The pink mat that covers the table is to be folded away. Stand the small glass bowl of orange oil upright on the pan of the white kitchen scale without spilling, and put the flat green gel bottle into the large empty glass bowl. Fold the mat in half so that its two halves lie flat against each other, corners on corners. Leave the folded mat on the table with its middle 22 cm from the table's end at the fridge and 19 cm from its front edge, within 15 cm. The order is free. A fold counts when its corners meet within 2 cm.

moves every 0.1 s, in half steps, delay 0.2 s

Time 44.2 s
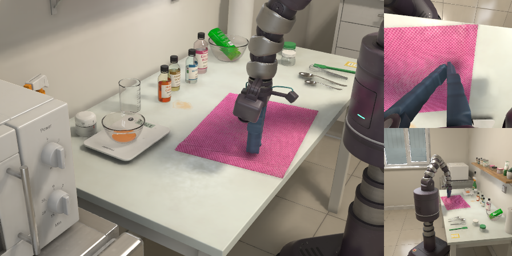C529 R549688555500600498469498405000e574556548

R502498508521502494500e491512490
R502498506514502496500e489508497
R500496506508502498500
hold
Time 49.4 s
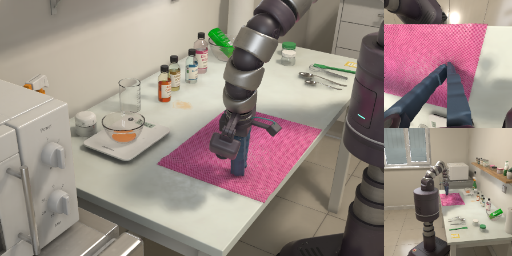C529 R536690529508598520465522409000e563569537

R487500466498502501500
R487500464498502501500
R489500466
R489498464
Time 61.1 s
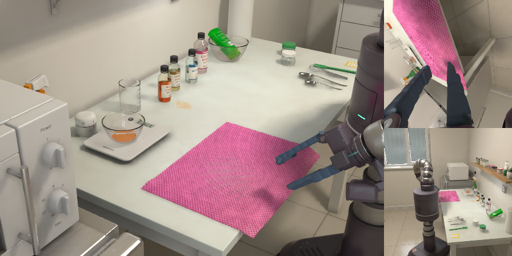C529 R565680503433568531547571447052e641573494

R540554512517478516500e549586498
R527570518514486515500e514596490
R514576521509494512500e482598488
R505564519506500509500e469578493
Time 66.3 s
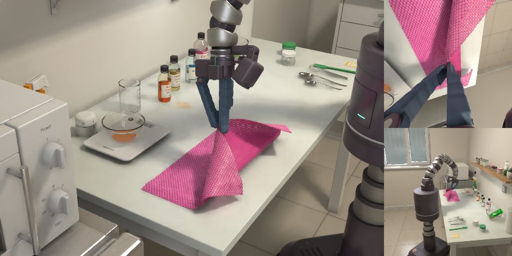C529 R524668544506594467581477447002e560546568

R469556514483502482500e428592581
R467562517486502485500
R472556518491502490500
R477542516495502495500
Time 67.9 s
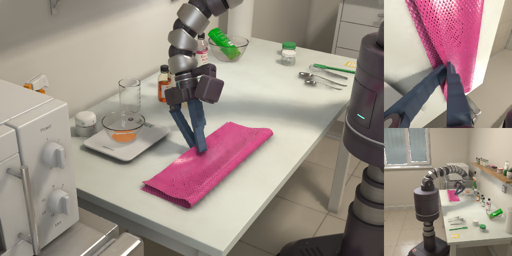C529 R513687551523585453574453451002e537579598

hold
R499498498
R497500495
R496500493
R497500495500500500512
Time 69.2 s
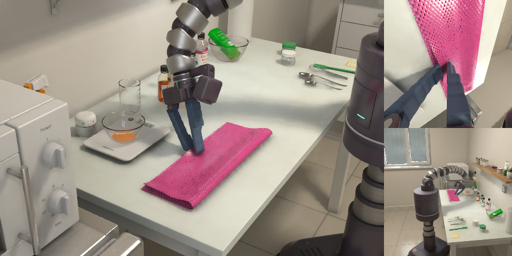C529 R511687550521587455575456450020e537579596

R499438498517498527500
R510434491517498525520e562408430
R522434488518500522500e572418417
R529436484518500520500e573424407
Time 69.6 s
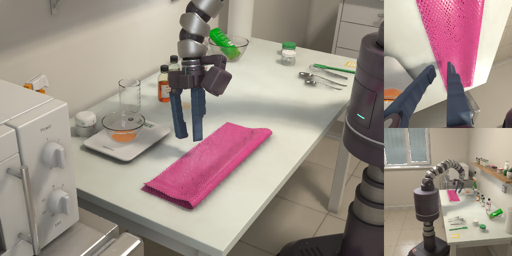C529 R509676551505593464581475447040e544562588

R537436476515498519515
R542436471513498517500
R546440470512500515512
R535452474511500512500
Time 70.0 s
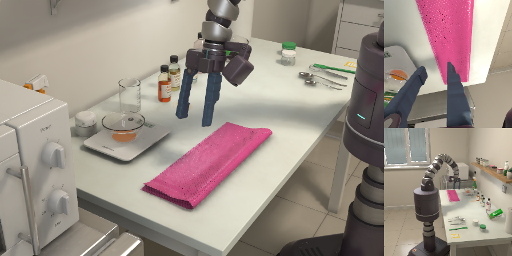C529 R515663548489596475583495445069e560544569

R526466481508498506500
R514484490
hold
hold
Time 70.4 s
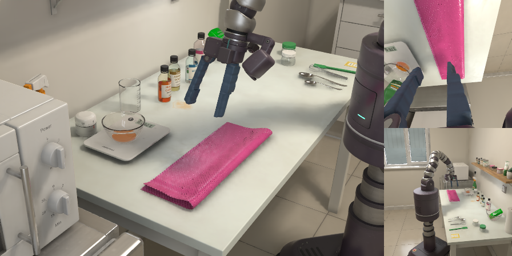C529 R521655544481596481583505445076e575534555

R502498499500500500500
hold
hold
hold
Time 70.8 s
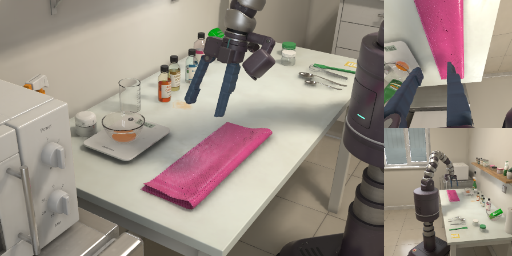C529 R521655543481596481583505445076e576534554

hold
hold
R503496503
hold
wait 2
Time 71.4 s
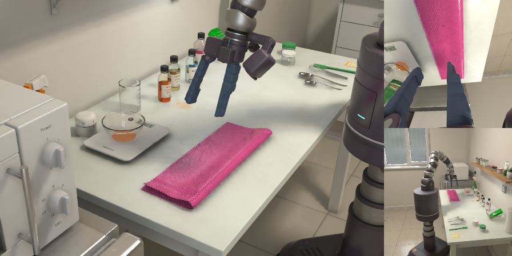C529 R522655544481596481583505445076e576534554

hold
hold
hold
hold
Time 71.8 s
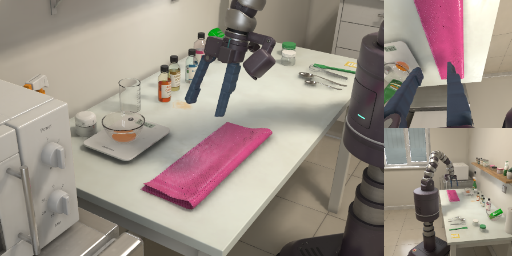C529 R522655544481596481583505445076e576534554

hold
hold
hold
hold
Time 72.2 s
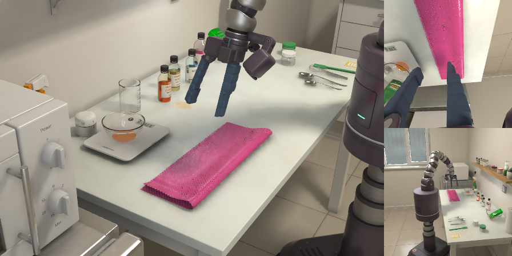C529 R522655544481596481583505445076e576534554

done
